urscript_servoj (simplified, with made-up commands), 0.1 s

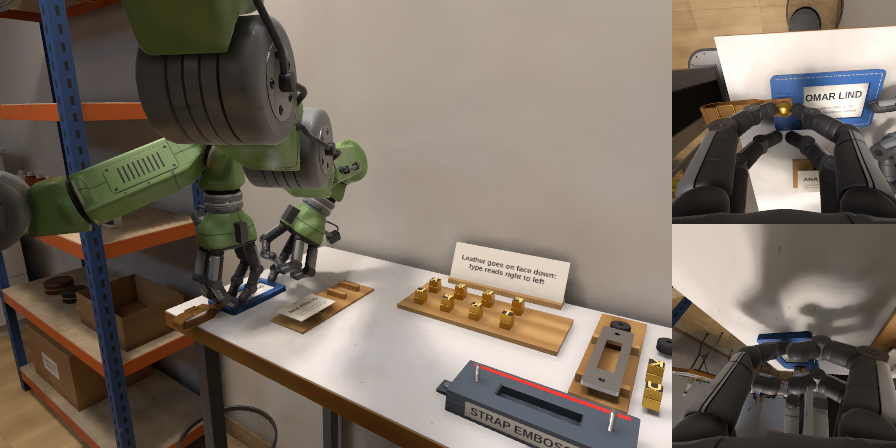R joints -25 23 31 32 159 135 -99, 431 93 22, -50 29 -81, -28 -95 -16, 0, tips 0 0 147, 18 11 109, -18 11 108, -18 -11 109. L joints -27 -34 44 100 125 141 -33, 320 79 28, 0 0 -100, 100 -7 0, 15, tips 19 15 146, 18 -16 147, -18 -9 145, -18 10 145. Torso joints 723. Base. Camera -103 -476 336, 76 59 -27, 61 -79 -1
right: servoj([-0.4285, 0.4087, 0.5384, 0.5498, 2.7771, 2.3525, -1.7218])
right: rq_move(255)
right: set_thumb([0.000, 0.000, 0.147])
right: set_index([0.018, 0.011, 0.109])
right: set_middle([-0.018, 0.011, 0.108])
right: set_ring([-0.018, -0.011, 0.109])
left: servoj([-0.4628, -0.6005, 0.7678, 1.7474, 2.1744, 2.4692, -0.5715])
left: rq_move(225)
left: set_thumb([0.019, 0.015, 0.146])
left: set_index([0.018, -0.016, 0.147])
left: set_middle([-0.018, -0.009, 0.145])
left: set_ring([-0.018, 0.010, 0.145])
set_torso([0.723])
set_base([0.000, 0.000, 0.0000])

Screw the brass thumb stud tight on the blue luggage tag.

right: servoj([-0.4298, 0.4087, 0.5200, 0.5497, 2.7826, 2.3255, -1.7115])
right: set_thumb([0.007, -0.004, 0.151])
left: servoj([-0.4626, -0.6463, 0.8144, 1.7326, 2.2047, 2.4385, -0.8454])
left: rq_move(255)
left: set_thumb([0.019, 0.013, 0.145])
left: set_index([0.018, -0.011, 0.145])
left: set_ring([-0.018, 0.009, 0.145])
set_base([0.000, 0.000, -0.0002])
